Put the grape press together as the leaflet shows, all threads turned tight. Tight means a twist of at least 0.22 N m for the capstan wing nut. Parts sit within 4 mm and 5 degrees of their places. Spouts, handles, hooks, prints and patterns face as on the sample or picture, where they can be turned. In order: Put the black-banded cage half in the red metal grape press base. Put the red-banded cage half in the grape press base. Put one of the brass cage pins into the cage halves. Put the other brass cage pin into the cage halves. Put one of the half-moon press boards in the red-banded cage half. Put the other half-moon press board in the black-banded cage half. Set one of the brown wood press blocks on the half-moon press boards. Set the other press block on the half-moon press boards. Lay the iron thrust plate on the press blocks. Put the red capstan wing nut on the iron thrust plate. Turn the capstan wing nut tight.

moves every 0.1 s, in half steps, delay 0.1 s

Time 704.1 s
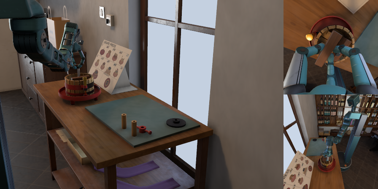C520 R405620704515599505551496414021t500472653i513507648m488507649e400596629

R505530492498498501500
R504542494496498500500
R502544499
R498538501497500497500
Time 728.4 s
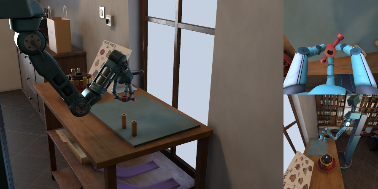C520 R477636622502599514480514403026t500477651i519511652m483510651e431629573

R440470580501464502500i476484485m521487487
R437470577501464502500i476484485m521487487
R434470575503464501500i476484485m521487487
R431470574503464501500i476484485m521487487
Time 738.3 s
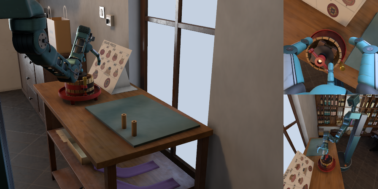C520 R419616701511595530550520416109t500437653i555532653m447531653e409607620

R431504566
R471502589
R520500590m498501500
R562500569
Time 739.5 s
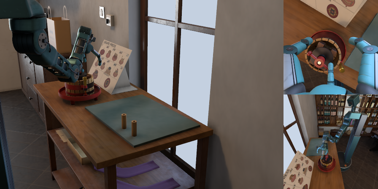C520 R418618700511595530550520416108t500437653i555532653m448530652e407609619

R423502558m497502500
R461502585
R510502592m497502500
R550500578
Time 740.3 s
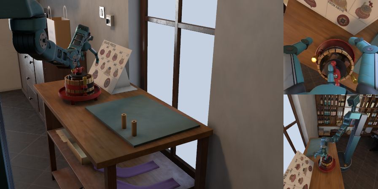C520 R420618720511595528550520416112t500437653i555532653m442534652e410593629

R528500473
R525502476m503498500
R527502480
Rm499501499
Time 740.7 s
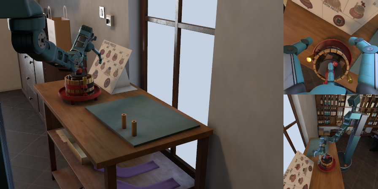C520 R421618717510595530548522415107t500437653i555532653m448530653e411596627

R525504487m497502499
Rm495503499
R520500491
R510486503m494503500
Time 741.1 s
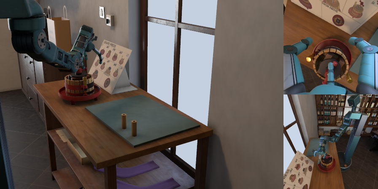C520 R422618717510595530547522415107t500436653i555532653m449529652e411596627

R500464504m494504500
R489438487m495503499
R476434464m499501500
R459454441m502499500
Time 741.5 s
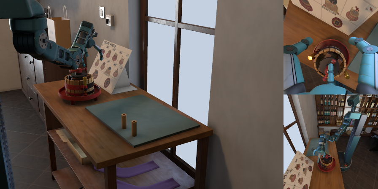C520 R422609716511595529549520415112t500437653i555532653m443533652e411592629

R450476422
R451484414
R456484414
R461486423
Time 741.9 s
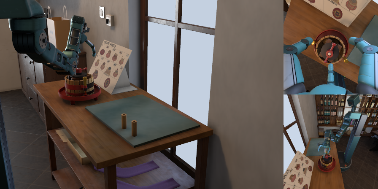C520 R413603702511595530550520416110t500437653i555532653m444532652e407600625

R469490439
R479494461
R487498477
hold
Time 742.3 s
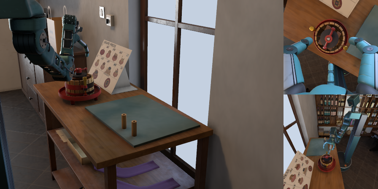C520 R406600688511595529550520416110t500437653i555532653m445532652e403606622

R499500496
hold
hold
hold
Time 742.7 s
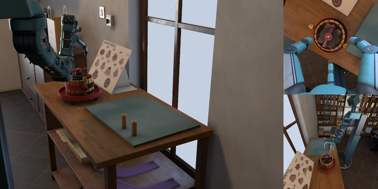C520 R406600687511595529550520416110t500437653i555532653m445532652e403606622

hold
hold
hold
hold
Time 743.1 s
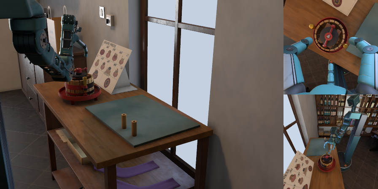C520 R406600687511595529550520416110t500437653i555532653m445532652e403606622

hold
hold
hold
hold
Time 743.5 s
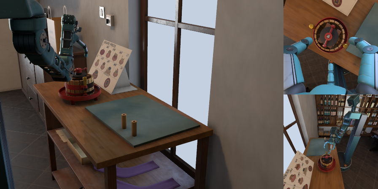C520 R406600687511595529550520416110t500437653i555532653m445532652e403606622

done
